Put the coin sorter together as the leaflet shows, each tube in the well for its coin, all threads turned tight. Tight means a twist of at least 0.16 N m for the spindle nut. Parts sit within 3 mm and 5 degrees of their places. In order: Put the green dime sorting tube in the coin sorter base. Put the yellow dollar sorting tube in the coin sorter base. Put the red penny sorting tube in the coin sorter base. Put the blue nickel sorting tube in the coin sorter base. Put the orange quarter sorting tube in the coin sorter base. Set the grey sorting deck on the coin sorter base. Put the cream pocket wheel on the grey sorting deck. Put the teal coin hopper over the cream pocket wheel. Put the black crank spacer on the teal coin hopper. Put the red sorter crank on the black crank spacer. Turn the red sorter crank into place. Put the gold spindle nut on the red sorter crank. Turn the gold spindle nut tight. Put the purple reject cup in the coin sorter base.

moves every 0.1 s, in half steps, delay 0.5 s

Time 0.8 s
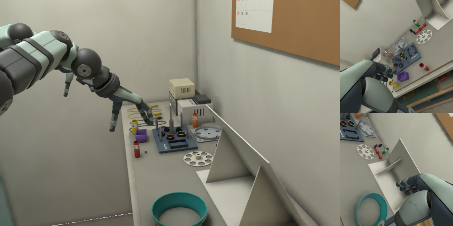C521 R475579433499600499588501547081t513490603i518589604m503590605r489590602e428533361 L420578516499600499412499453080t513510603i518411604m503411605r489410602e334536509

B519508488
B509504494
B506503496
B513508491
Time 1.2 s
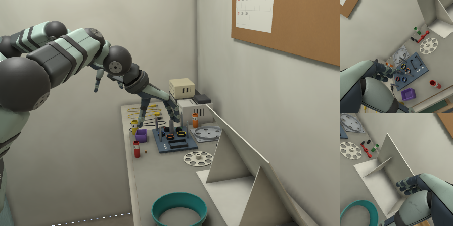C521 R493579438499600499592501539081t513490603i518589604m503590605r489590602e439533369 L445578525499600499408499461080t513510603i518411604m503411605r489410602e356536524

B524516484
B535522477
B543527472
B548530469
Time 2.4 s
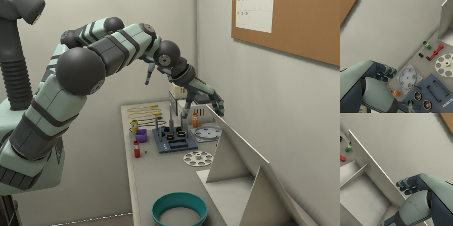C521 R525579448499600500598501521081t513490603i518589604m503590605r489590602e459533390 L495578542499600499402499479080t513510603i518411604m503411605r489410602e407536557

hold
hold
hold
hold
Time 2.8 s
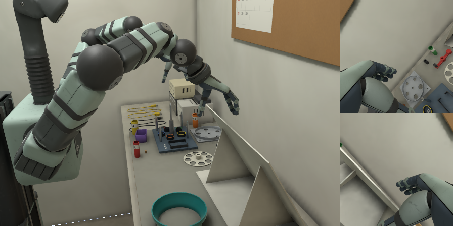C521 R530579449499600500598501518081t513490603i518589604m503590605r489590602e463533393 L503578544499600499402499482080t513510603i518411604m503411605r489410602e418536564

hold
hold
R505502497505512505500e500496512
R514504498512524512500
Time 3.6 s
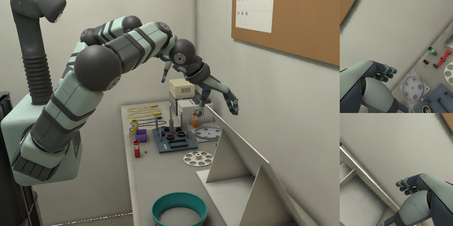C521 R530579448498600501599502514081t513490603i518589604m503590605r489590602e463533394 L502578543499600499402499482080t513510603i518411604m503411605r489410602e418536563

R515506496514528513500e507502528
R517506497514528513500e510506526
R517504497514530513500e511508528
R515504496514530515500e511508528
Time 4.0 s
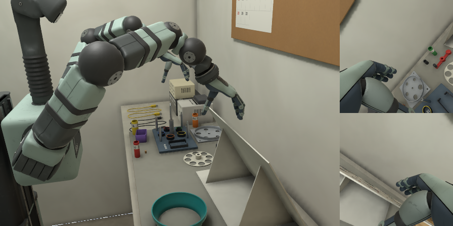C521 R535580448488598515599514490081t513490603i518589604m503590605r489590602e464532401 L502578544499600499402499482080t513510603i518411604m503411605r489410602e418536563

R515506496514528515500e513510529
R515506496514528513500e513512529
R515504495514530513500e511514528
R515504496514530513500e513516531
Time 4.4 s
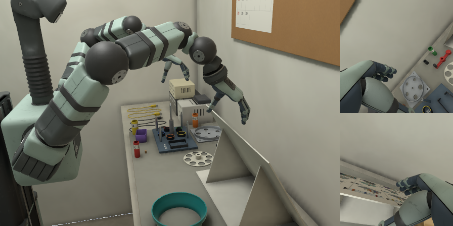C521 R538581448483595527593524473081t513490603i518589604m503590605r489590602e466533406 L502578544499600499402499482080t513510603i518411604m503411605r489410602e418536563

R515504496514530513500e515516531
R515506496514528513500e515518529
R515506496514528513500e517522529
R515506496514530515500e519526532
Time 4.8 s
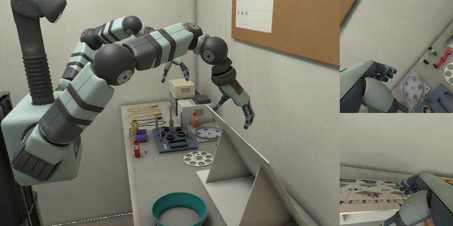C521 R542582448481589542580539455081t513490603i518589604m503590605r489590602e469535413 L502578544499600499402499482080t513510603i518411604m503411605r489410602e418536563

R515504496514530515500e519528530
R515504496514528513500e518530523
R513506496514528513500
R513506496514530513500
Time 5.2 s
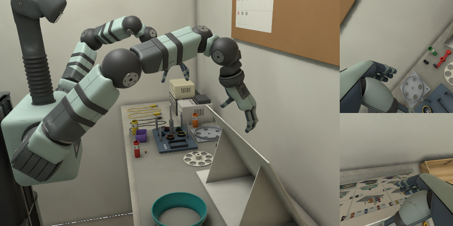C521 R546583448483583553567550445081t513490603i518589604m503590605r489590602e472540419 L502578544499600499402499482080t513510603i518411604m503411605r489410602e418536563

R513506496514530513500
R513506496512526512500
R507504497507516507500
hold
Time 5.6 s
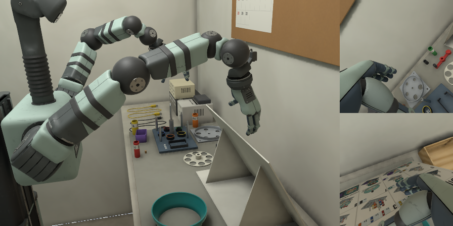C521 R550584448489574566545563437081t513490603i518589604m503590605r489590602e476546424 L502578544499600499402499482080t513510603i518411604m503411605r489410602e418536563

hold
hold
hold
hold
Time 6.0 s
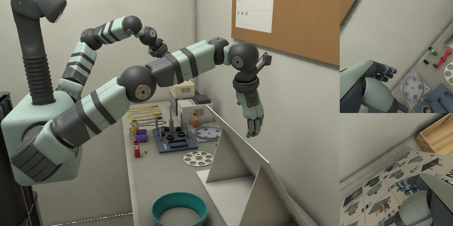C521 R553585448495569573530570436081t513490603i518589604m503590605r489590602e479550425 L502578544499600499402499482080t513510603i518411604m503411605r489410602e418536563

R496500497
hold
hold
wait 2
Li501500500r500507501
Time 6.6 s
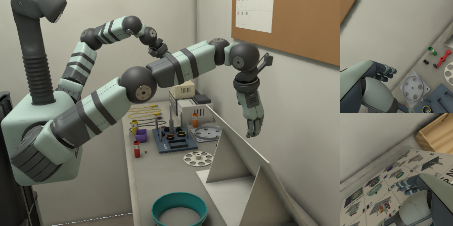C521 R553585448495569573530570436081t513490603i518589604m503590605r489590602e478550425 L502578544499600499402499482080t513510603i518411604m503411605r489410602e418536563

Lm501500500r500532497
Li502500500m502500500r501553476
Lr502545460
Lr501522459
hold
Lr501500492
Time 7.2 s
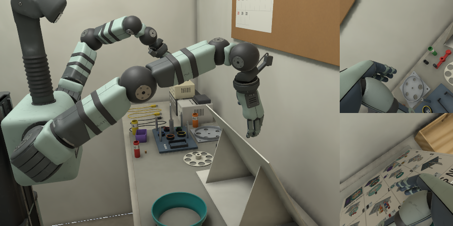C521 R552584448495569573530570436081t513490603i518589604m503590605r489590602e478550425 L502578544499600499402499482080t513510603i518411604m503411605r489415603e418536563

Lr500500497
hold
Ri501500500r500493501 Lr500500499
Rm501500500r500468497
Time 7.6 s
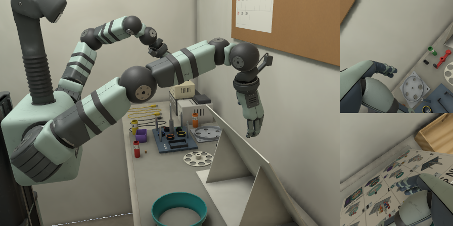C521 R552584448495569573530570436081t513490603i518589604m503590605r489590602e478550425 L502578544499600499402499482080t513510603i520411604m505411605r491467561e418536563

Ri502500500m502500500r501447475
Rr502456458
Rr501478462
hold
Rr501499494
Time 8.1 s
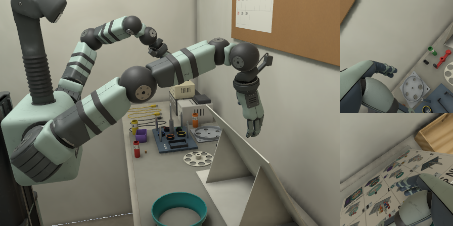C521 R552584448495569573530570436081t513490603i519589604m504590605r490567602e478550425 L502578544499600499402499482080t513511603i520411604m505411605r492466556e418536563

Rr501500495
L514514492500502500500t500497501i500506501m500503500
Rr500501497 L542536483500508500500t500493501i500510501m500507500
L563554475500512500500t500490501i500511500m500510500
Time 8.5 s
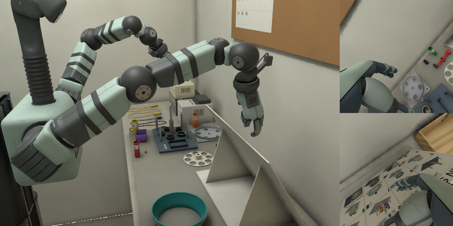C521 R552584448495569573530570436081t513489603i520589604m505590605r491533561e478550425 L502578544499600499402499482080t513511603i520411604m505411605r492466556e418536563

L570562470500514500500t500489500i500510500m500511500
L573564468500514498500t500490500i500505500m500511500
L573562468500514498500t500494500i500505500m500505500
L573562468500514498500t500495500i500505500m500505500
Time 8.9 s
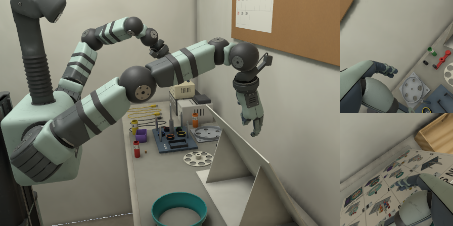C521 R552584448495569573530570436081t513489603i520589604m505590605r492534556e478550425 L506581542499600499401499484079t513508604i520417605m505414605r492466556e421537563

L573564468500514498500t500495500i500502500m500502500
L572564470500514498500t500485499i500506500m500507499r500500498
L572562470500514498500t500498500i500501500m500502500r500500499
L572562470500514498500m500501500
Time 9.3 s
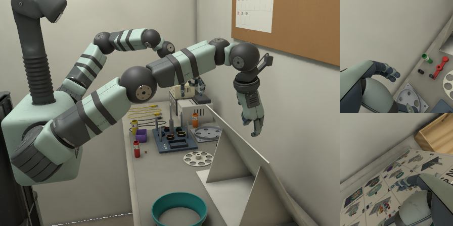C521 R552584448495569573530570436081t513489603i520589604m505590605r492534555e478550425 L523595536499600500400499495056t513495604i520427605m505426605r492466556e435541558

L573562468500514500500r500500501
L573562468500514500500
L573564468500514498500
L561562474500512498500
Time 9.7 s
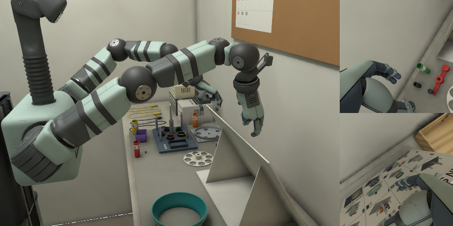C521 R553584448495569573530570436081t513489603i520589604m505590605r492534555e478550425 L539609529499600500400499505041t513485604i520432605m505431605r492466555e449549550

L546556482498508498500
L526540488498504498500
L509518495500502498500
hold
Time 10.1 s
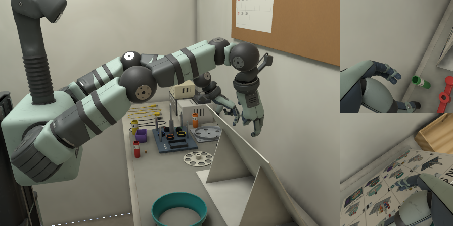C521 R553584448495569573530570436081t513489603i520589604m505590605r492534555e478550425 L555623522499600500401499516047t513490604i520431605m505431605r492466555e463562537

hold
hold
hold
hold
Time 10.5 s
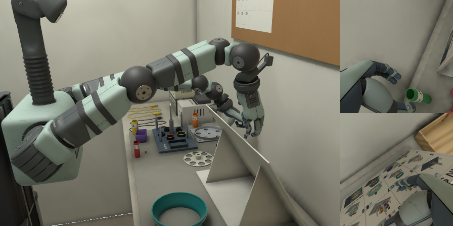C521 R553585448495569573530570436081t513489603i520589604m505590605r492534555e478550425 L562632519499600500402499521047t513491604i520431605m505431605r492466555e469572528

L496500501
hold
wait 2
L494512499t500496500i500503500m500503500
L494524499t500493500i500507500m500507500
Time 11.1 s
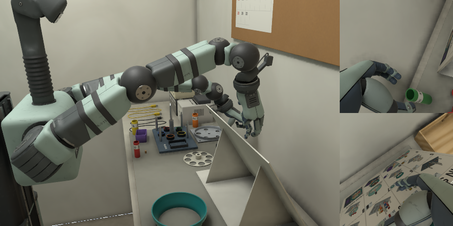C521 R553584448495569573530570436081t513489603i520589604m505590605r492534555e478550425 L562631520500600500402500520047t513491604i520431605m505431605r492466555e468572529

L496530501t500490500i500510500m500510500
L498530502t500489500i500511500m500511500
L496530501t500489500i500511500m500511500
L496526499t500490500i500510500m500510500
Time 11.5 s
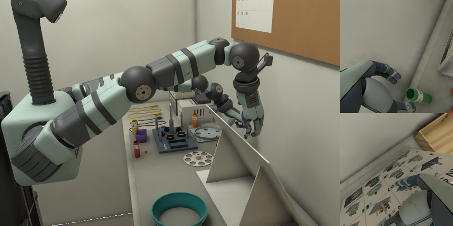C521 R553584448495569573530570436081t513489603i520589604m505590605r492534555e478550425 L562632520500600500402500520047t513490604i520431605m505431605r492466555e468572529

L498516500t500496500i500505500m500505500
Lt500498499i500501499m500501499
Lt501490496i499503498m500502498r500500498
Lt502484494i499506497m500505497
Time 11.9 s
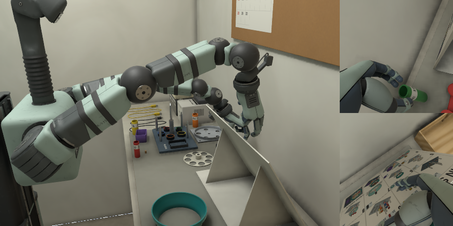C521 R553584448495569573530570436081t513489603i520589604m505590605r492534555e478550425 L562639520500600500402500521021t513478605i520444605m505444605r492466555e469575530

Lt502483495i499507498m500506498r500500497
L496502499i499508498m500507498
Lr500500498
L496498499t501486495m500508497r500500498
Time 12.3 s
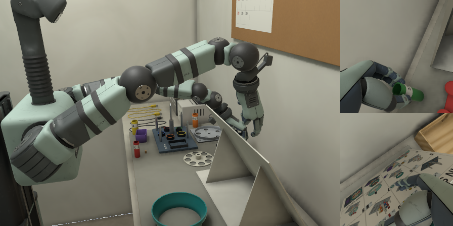C521 R552584448495569573530570436081t513489603i520589604m505590605r492534555e478550425 L562640520500600500402500520017t513477605i520447605m505447605r492466555e469577530

L498476500r500500498
L495450505
L487440528500504500500r500500498
L478448555500510500500
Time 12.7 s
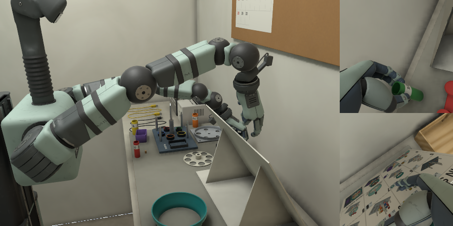C521 R552584448495569573530570436081t513489603i520589604m505590605r492534555e478550425 L562641520500600500402500520015t513474604i521447605m505447605r492466552e469576530

L472468578500514500500
L465484593500516500500i498508497r500499498e475494565
L463490597500518500500
L459492594500518500500
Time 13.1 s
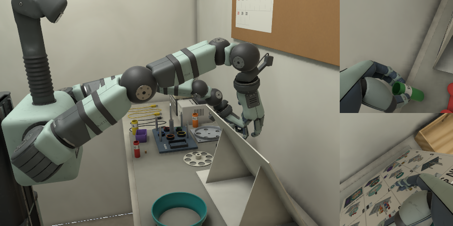C521 R553585448495569573530570436081t513489603i520589604m505590605r492534555e478550425 L561634521500600500402500521015t513475604i521447605m506447605r492466550e467571532

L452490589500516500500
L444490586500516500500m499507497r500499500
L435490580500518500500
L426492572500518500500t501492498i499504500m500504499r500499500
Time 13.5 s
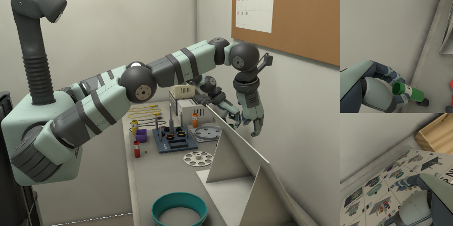C521 R553584448495569573530570436081t513489603i520589604m505590605r492534555e478550425 L555628539500600500405500531015t513475604i520447605m506447605r492466548e462568545

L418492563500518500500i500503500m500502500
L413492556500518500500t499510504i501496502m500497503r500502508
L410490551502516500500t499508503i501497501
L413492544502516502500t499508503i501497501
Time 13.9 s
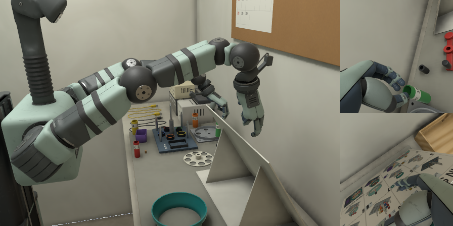C521 R552584448495569573530570436081t513489603i520589604m505590605r492534555e478550425 L545626558500600500410500543000t514464601i519453603m505453603r492465547e453565558

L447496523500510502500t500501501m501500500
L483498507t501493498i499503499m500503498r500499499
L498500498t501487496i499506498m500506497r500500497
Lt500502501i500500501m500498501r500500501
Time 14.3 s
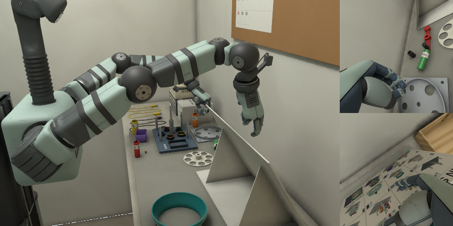C521 R552584448495569573530570436081t513489603i520589604m505590605r492534555e478550425 L527624572501600500417501555001t513466602i519452604m505453604r492466551e438561570

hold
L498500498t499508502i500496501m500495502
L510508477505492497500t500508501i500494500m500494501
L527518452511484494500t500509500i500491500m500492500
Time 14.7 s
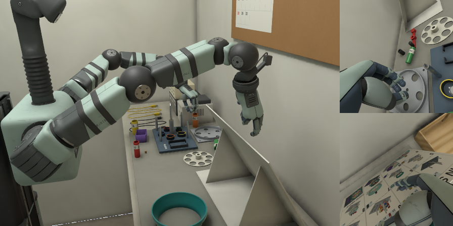C521 R552584448495569573530570436081t513489603i520589604m505590605r492534555e478550425 L518623577500600500420500560001t513466603i519452604m505453604r492466554e433559573

L538522436516478493500t500511500i500489500m500490500
L541526430517476493500t500510500i500490500m500490500
L541528428519474493500i500494500
L541528428520474491500
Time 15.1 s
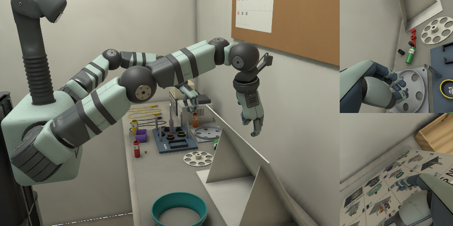C521 R552584448495569573530570436081t513489603i520589604m505590605r492534555e478550425 L518623576500600500419500559007t513470604i520451605m505450605r492466556e433559573

L543528428518474491500
L543528430518474491500
L543528430517476493500
L541528430517476493500e566516424
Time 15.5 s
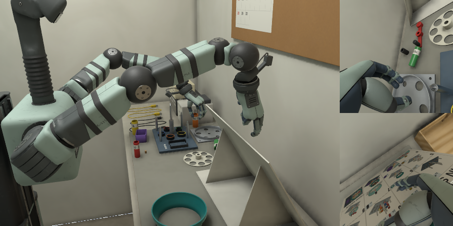C521 R552584448495569573530570436081t513489603i520589604m505590605r492534555e478550425 L527629563504599513411498545031t513482604i520438605m505439605r492466556e439557568

L532532443516480493500
L521536461511486494500
L509526481
L501510492
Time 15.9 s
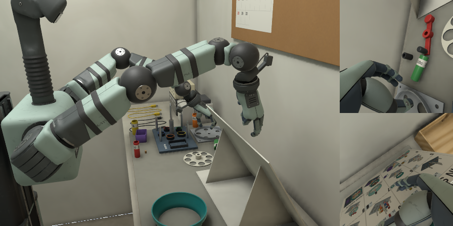C521 R552584448495569573530570436081t513489603i520589604m505590605r492534555e478550425 L536635548505596527404498526034t513484604i520437605m505437605r492466556e451557555

hold
hold
L499512504500498500500m500501500
L503526507502498500500
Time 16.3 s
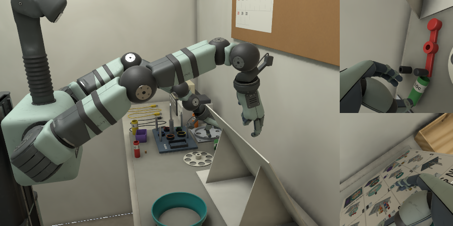C521 R553585448495569573530570436081t513489603i520589604m505590605r492534555e478550425 L543642538505593537401500514034t513484604i520437605m505437605r492466556e460561544

L501532504
L502530502
L498530500
L498528500
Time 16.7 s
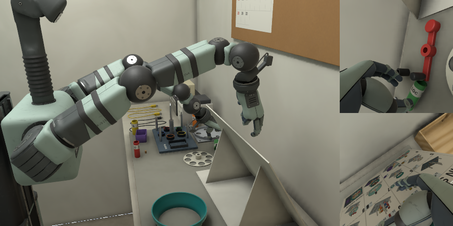C521 R552584448495569573530570436081t513489603i520589604m505590605r492534555e478550425 L543642537505593537401500513034t513484604i520437605m505437605r492466556e461562544

L498518500
L498506500
hold
hold
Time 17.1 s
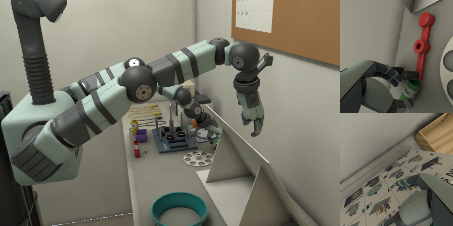C521 R553584448495569573530570436081t513489603i520589604m505590605r492534555e478550425 L544650538505592538401500513034t513484604i520437605m505438605r492466556e462566543

Lt500497500i501503500m500504500
Lt500493500i501506500m500507500
Lt500490500i500510500m500510500
Lt500489500i500512500m500506500
